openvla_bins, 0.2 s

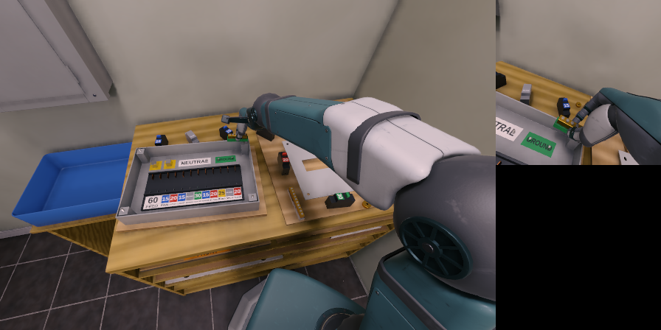R -31 -100 661, -32 55 77, 1 -81 59, 1, tips 15 36 124, 17 58 125, 7 45 63. Base. Head 29 53. Camera 597, 0 -61 -79

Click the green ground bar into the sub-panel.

106 151 144 126 122 121 0 129 128 128 128 128 128 128 128 128 128 128 128 128 128
